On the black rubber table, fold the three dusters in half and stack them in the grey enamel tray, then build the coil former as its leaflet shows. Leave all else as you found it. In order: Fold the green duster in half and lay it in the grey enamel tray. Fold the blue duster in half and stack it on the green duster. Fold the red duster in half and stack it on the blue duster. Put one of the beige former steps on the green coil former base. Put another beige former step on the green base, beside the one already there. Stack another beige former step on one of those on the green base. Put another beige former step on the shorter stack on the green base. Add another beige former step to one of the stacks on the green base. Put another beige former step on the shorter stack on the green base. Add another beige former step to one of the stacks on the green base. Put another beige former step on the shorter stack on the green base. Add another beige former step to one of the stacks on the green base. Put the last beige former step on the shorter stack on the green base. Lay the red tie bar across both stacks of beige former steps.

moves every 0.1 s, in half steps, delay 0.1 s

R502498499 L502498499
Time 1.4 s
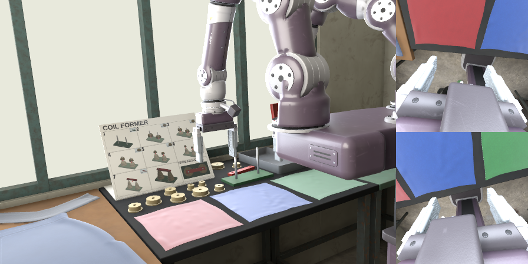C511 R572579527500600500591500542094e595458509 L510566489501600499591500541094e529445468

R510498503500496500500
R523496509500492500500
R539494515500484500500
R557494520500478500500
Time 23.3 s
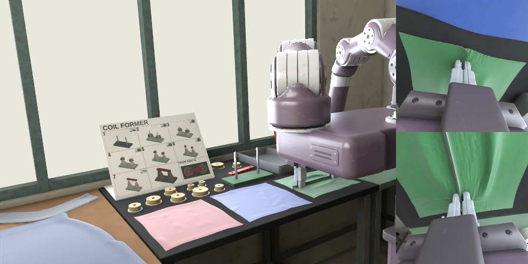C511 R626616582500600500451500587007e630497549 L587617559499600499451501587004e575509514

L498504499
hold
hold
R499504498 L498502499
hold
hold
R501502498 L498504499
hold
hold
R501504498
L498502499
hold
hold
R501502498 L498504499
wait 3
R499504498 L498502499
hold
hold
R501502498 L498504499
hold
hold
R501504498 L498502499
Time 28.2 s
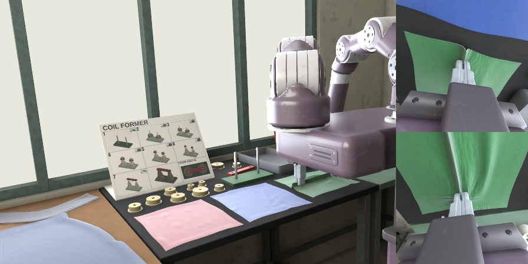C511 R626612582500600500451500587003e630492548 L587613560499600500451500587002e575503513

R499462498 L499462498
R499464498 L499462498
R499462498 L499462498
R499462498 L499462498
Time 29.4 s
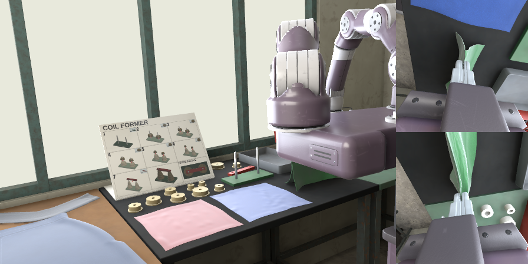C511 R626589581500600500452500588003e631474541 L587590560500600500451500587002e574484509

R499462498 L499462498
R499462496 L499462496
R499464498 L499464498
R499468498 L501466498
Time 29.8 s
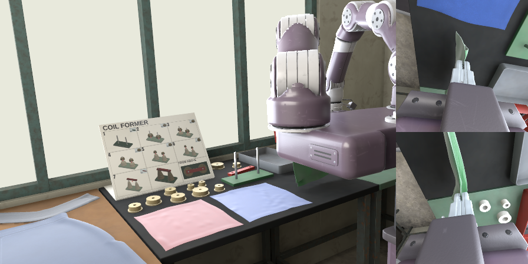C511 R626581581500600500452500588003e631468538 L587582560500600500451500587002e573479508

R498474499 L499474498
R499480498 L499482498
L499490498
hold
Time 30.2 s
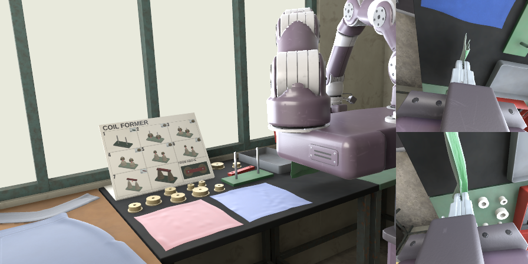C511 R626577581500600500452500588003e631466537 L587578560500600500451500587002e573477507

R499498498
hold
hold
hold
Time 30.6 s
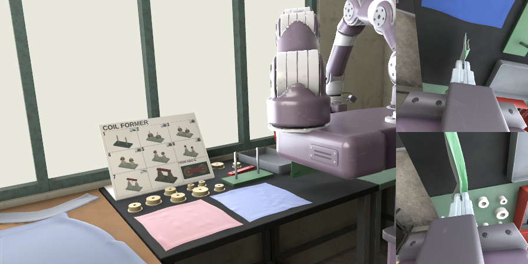C511 R626577581500600500452500588003e631466537 L587578560500600500451500587002e573477507

hold
L499498496
R499498496
hold
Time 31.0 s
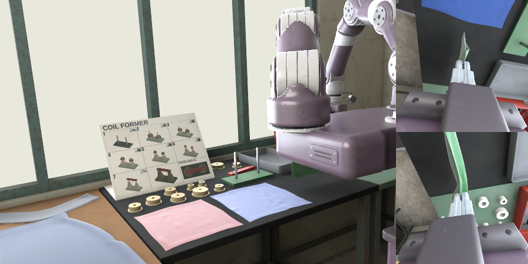C511 R626577581500600500452500588003e631466537 L587578560500600500451500587002e573477507

hold
hold
hold
hold
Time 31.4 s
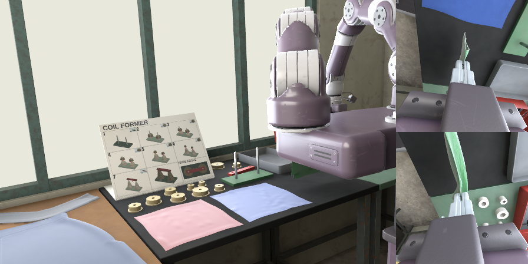C511 R626577581500600500452500588003e631466536 L587578560500600500451500587002e573477507

hold
hold
hold
hold
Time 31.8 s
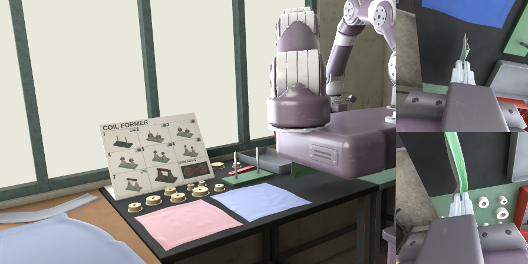C511 R626577581500600500452500588003e631466536 L587578560500600500451500587002e573477507

hold
hold
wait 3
R501496496500504500500 L498498501502506501500
R502496492500508500500 L496498505501512502500
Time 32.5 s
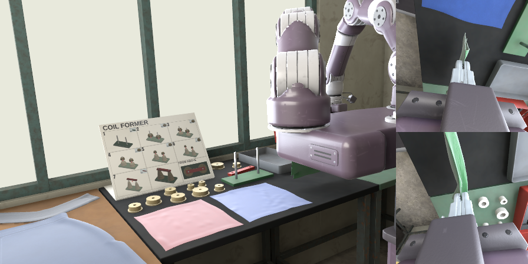C511 R626577581500600500452500588003e631466536 L587578560500600501452499588002e573477507

R504498487500516500500 L493496510501516502500
R505498483500520500500 L492496514503520503500
R505496481500526500500 L491496518505526504500
R506494479500528500500 L490498520507530504500
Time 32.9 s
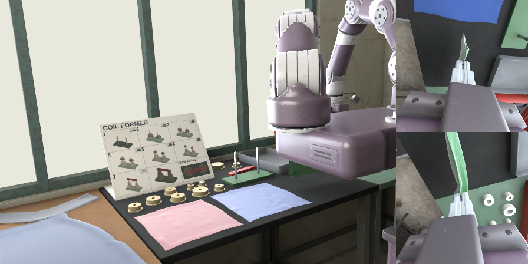C511 R627576579500600500465500594003e632464535 L586577563498600502465497594002e573478507

R507496477501530498500 L491496523507530504500
R504496478501530498500 L493494523507530504500
R503496476500530500500 L496496522507530504500
R502496478500530500500 L496496522507530504500
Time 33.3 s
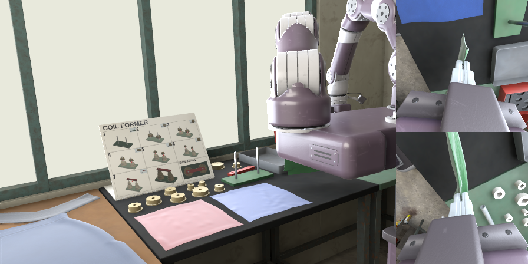C511 R628576574500600500486500599003e633462533 L585577568496600507487492599002e572480508

R501496475498530499500 L498496522508530502500
R498496477498530499500 L497496524508530502500
R498496477500530500500 L499496525508530502500
R496496476500530500500 L502496523508530502500
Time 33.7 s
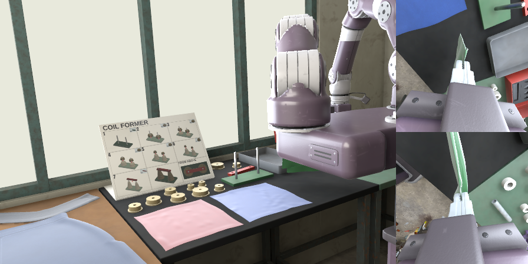C511 R628576570500600500508500600003e633460531 L584577574497599513509488599002e572482509

R496496476500530500500 L502496521510530501500
R494496477500530500500 L502496521510530501500
R492496477500530500500 L504496522508530500500
R492496477498530499500 L504496522508530500500
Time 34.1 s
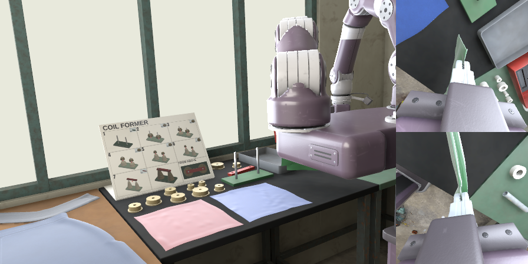C511 R627575566500600500530500595003e632459528 L585576579500598519530482594002e572483510

R492496477498530499500 L506496523508530500500
R490496478500530500500 L509496521508530500500
R490496478501530498500 L509496521508530500500
R487496480501530498500 L509496519507528498500
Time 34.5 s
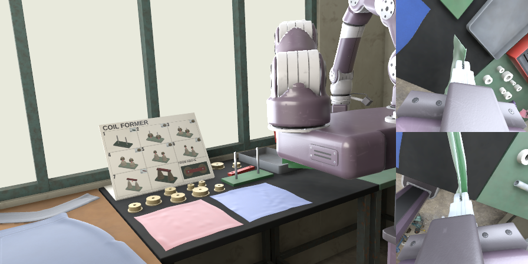C511 R625575562500600500550500586003e631457526 L587576584504597524550477584002e571485511

R487496480500530500500 L511496520507528498500
R485496479498530499500 L513494520509530496500
R485498481498530499500 L513496518509530496500
R485498481500530500500 L513496518507530498500
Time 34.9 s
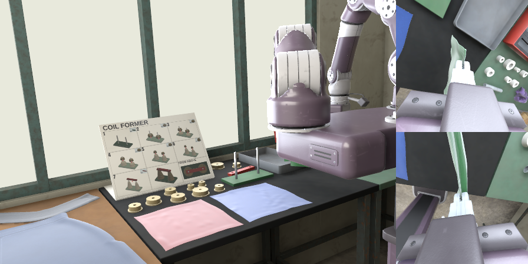C511 R622575559500600500568500573003e629456525 L590576588512596526566472570002e570488512

R482496482500530500500 L514496516507530498500
R482496482498530499500 L515496515507528496500
R484496485498528499500 L513496514507526496500
R485498487500524500500 L511496512507524496500
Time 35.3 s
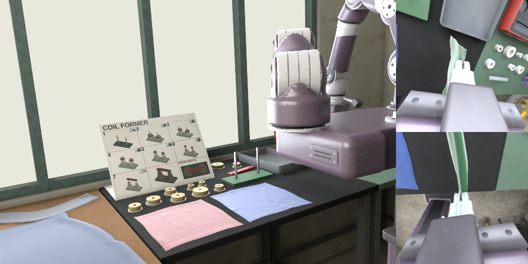C511 R619574556500600500582500557003e627456523 L594575592520594527578468554002e570492514

R489498488500518500500 L510496509505518497500
R493498490498512499500 L507494506503512497500
R496498493 L504496501
hold
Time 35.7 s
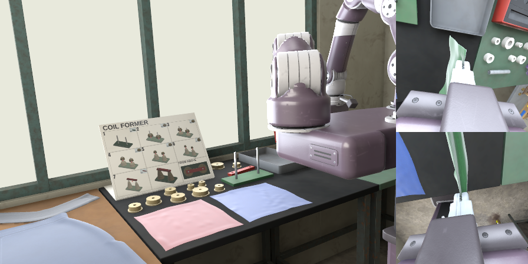C511 R617574555500600500587500549003e626455522 L595575593524593526582466545002e569495515

hold
R499498496500500500500
hold
hold
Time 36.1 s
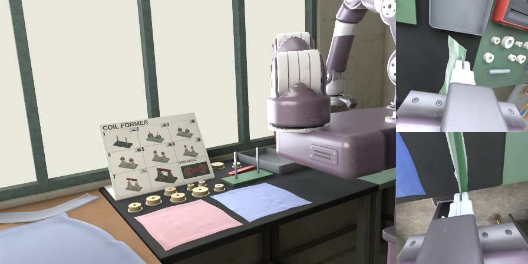C511 R617574555500600500587500548003e626455522 L595575593524593526582466545002e569495515

hold
hold
hold
hold
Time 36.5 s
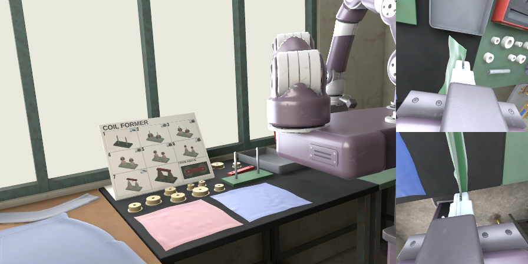C511 R617574555500600500587500548003e626455522 L595575593524593526582466545002e569495515

hold
hold
hold
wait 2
B505499500
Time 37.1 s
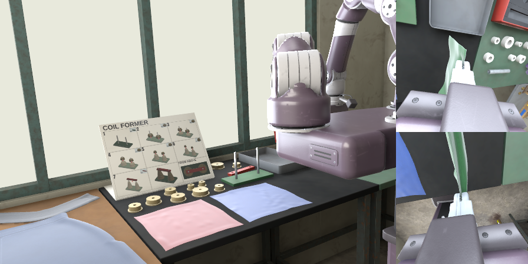C511 R617574555500600500587500548003e626455522 L595575593524593526582466545002e569495515

B513497500
B524495500
B534493500
B544491500
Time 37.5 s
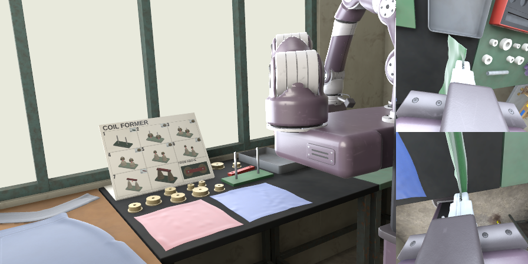C511 R615574561500600501587500549003e624455531 L594575599524593527582466545002e567495524

B551490500
B557489501
B561488501
B564487500
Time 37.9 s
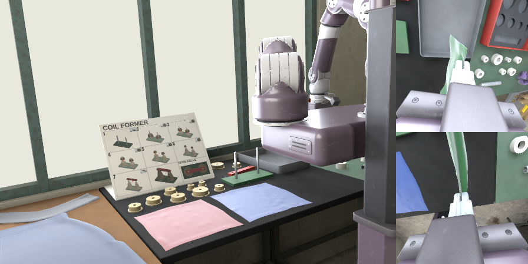C511 R610574583500600500587500549003e618456554 L589575621524593526582466546002e562495546

B564487500
B562487500
B558488500
B552490500
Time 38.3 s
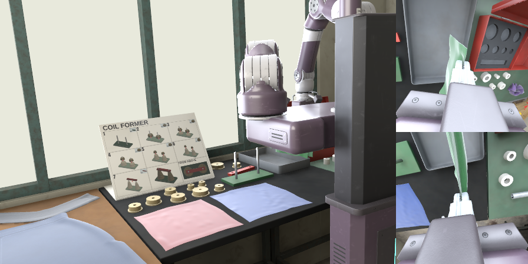C511 R604574610500600500587500549003e613455580 L583576648524593526582466546002e556494572

B545491501
B537493501
B527494500
B516497500
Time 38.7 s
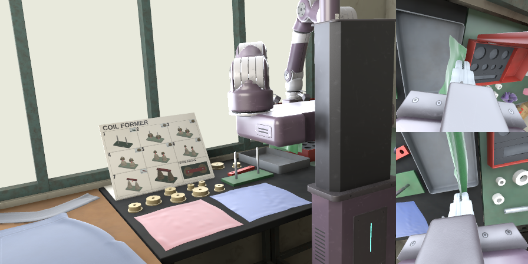C511 R600574629500600500587500549003e609455595 L578576667524593526582466546002e552494588

hold
L500494494
hold
hold
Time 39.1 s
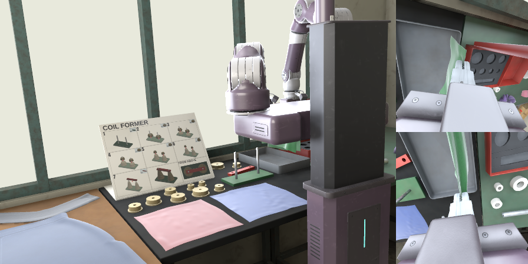C511 R599574629500600500587500549003e609455597 L578575667524593527582466546002e552494589

hold
hold
hold
hold
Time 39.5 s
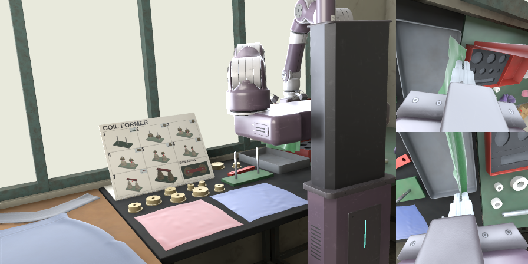C511 R599574630500600500587500549003e608455597 L578575668524593526582466546002e552495589

R499498496 L499496496
L499498498500500500500
hold
hold
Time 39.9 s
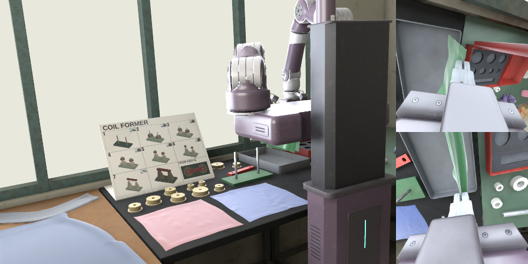C511 R599574630500600500587500549003e608456597 L578575668524593526582466546002e552495589

hold
hold
hold
hold
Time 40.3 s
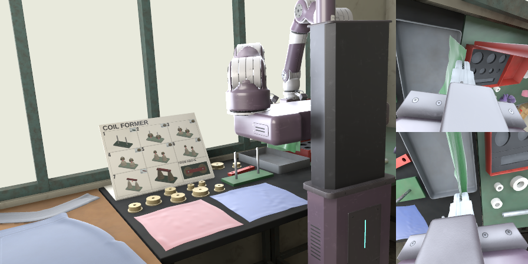C511 R599574630500600500587500549003e608456597 L578575668524593526582466546002e552495589

hold
hold
hold
hold
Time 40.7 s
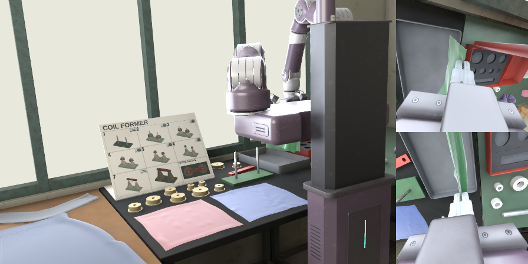C511 R599574630500600500587500549003e608456597 L578575668524593526582466546002e552495589

hold
hold
hold
R500502500 L502502499502500501500
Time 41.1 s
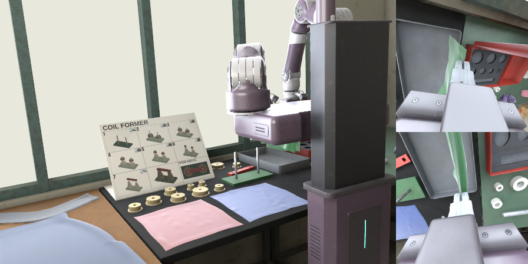C511 R599574630500600500587500549003e608456597 L578575668524593526582466546002e552495589

R501508502 L504506499
R505516504 L506514500502498501500
R507520504 L508520500
R508524502 L508526502
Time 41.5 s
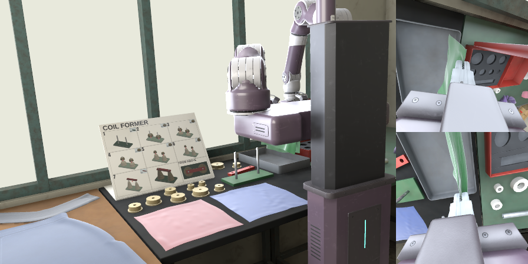C511 R600578631500600500587500549003e609458600 L580579668524593527582466546002e553498590

R508528502 L508528502
R508528502 L508528502
R508528502 L508526502
R506526500 L506526500
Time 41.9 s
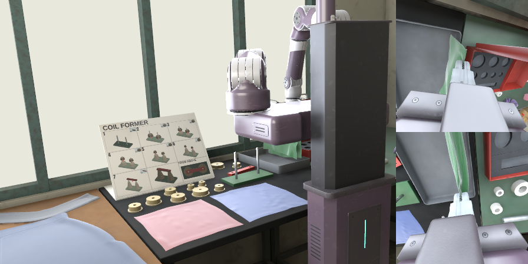C511 R602584632500600499587500549003e609463604 L581584669524593527582466546002e554505590

R504524501 L504526499
R502522501 L502524499
R502520499 L501520498
R497516495 L497516495
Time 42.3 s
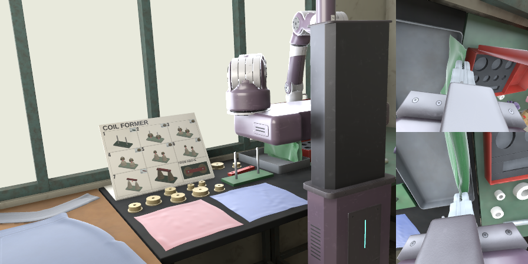C511 R603589632500600499587500549003e609467607 L582590670524593527582466546002e554511591

R490512493502500499500 L490512493
R482508489503500497500 L482508489
R479508486503500497500 L477508485
R479508486503500497500 L477508485
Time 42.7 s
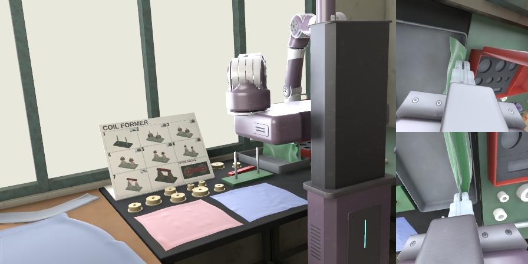C511 R600592631502600501587498549003e605469607 L579593668524593527582466546002e553509591

R481510486504500495500 L479510486
R481512486504500495500 L481510486
R481512486503500497500 L482512489498502499500
R483512487501500496500 L482512489
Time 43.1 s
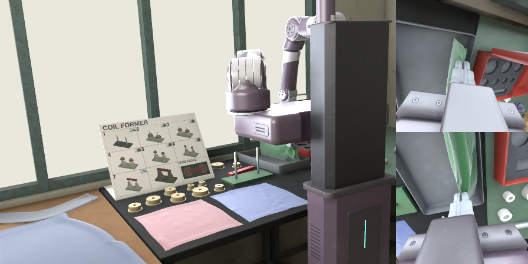C511 R596595628505600503587494549003e601471605 L575595666524593527582466546002e551508591

R482512489502500494500 L480514488
R483514487504500495500 L480514488498500499500
R483514487503500497500 L483514487
R485514487503500497500 L484512489
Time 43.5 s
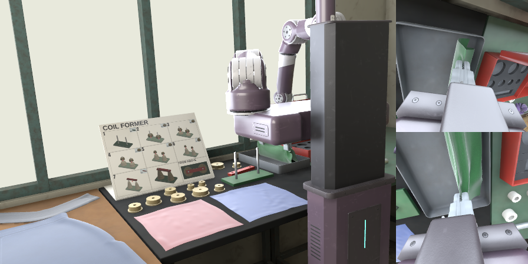C511 R593598626509599505587490549003e597475602 L572599664525594525582466546002e549508591

R485516487504500495500 L484514489499500502500
R484516489 L482516489498502501500
R484516489501500496500 L482516489498502501500
R485516487501500496500 L482516489498500501500
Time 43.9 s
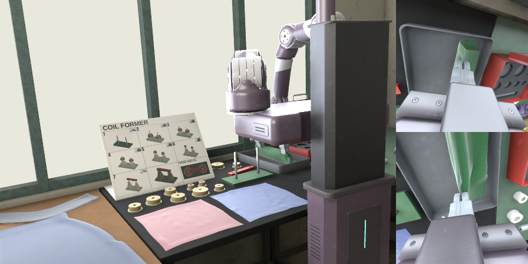C511 R589602625512599507587486548003e594479600 L568602662524594524583467546002e547510591

R483518487503500497500 L482518489498500501500
R483518487503500497500 L482518489498500501500
R483518487503500497500 L482518489
R484518489501500496500 L484516489498502501500
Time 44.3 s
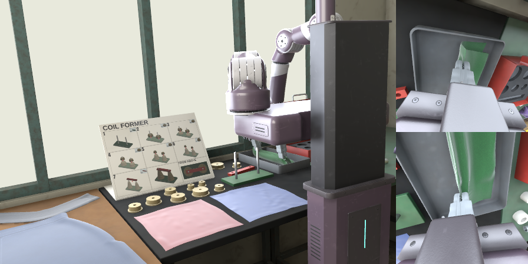C511 R585606622515598509586483548003e590483598 L564607660524595522583469547002e545512591

R484518489502500494500 L484518489
R486518490504500495500 L484518491498500501500
R486518490 L484518489498500501500
R489516488 L488514490498500501500
